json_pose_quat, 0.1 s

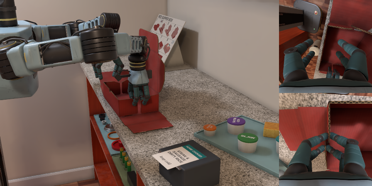R 484 -120 931, 0 0 -100, -7 100 0, 0, tips 19 2 127, 19 15 129, -19 7 126, -19 -7 126. L 403 70 997, -11 -7 -99, 96 24 -13, 60, tips 18 38 131, 19 -38 131, -19 -38 131, -19 38 131. Base. Camera 178 -1279 1389, 24 91 -33, 96 -27 -3
{"right": {"position": [0.484, -0.120, 0.931], "rotation": [0.002, -0.036, 0.999, 0.002], "gripper": 0.000, "thumb": [0.019, 0.002, 0.127], "index": [0.019, 0.015, 0.129], "middle": [-0.019, 0.007, 0.126], "ring": [-0.019, -0.007, 0.126]}, "left": {"position": [0.403, 0.070, 0.997], "rotation": [0.025, -0.613, -0.788, 0.062], "gripper": 0.060, "thumb": [0.018, 0.038, 0.131], "index": [0.019, -0.038, 0.131], "middle": [-0.019, -0.038, 0.131], "ring": [-0.019, 0.038, 0.131]}, "base": [0.000, 0.000, 0.000]}

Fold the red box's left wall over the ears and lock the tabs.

{"right": {"position": [0.484, -0.119, 0.930], "rotation": [0.001, -0.035, 0.999, 0.001], "thumb": [0.019, 0.018, 0.115], "index": [0.019, -0.003, 0.121], "middle": [-0.019, -0.006, 0.119], "ring": [-0.019, 0.006, 0.119]}, "left": {"position": [0.407, 0.115, 1.014], "rotation": [0.018, -0.465, -0.876, 0.126], "gripper": 0.061, "middle": [-0.019, -0.039, 0.131], "ring": [-0.019, 0.039, 0.131]}}
